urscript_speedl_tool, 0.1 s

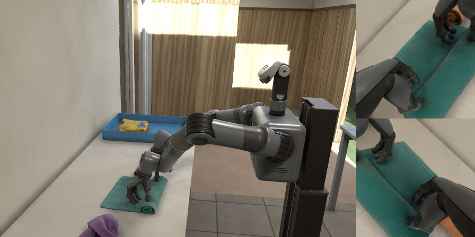R -111 767 1388, 25 97 -5, -97 24 -10, 32, tips 16 22 124, 26 71 125, 6 71 125, -15 71 121. L -137 766 1218, 25 97 -4, 87 -25 -43, 34, tips 17 -21 124, 26 -71 125, 6 -71 125, -15 -72 121. Base. Camera 1605, 1 30 95, 100 -3 0

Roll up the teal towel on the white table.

speedl(in_tool([0.003, -0.016, -0.057, -0.40, -0.19, -0.08]), a=5) # right
rq_move(169) # right
set_thumb([0.000, 0.000, 0.000]) # right
set_index([0.000, 0.000, 0.000]) # right
set_middle([0.000, 0.000, 0.000]) # right
set_ring([0.000, 0.000, 0.000]) # right
speedl(in_tool([0.008, 0.025, -0.055, 0.41, -0.15, -0.01]), a=5) # left
rq_move(168) # left
set_thumb([0.000, 0.000, 0.000]) # left
set_index([0.000, 0.000, 0.000]) # left
set_middle([0.000, 0.000, 0.000]) # left
set_ring([-0.003, 0.011, 0.000]) # left
set_base([0.000, 0.000, 0.00])
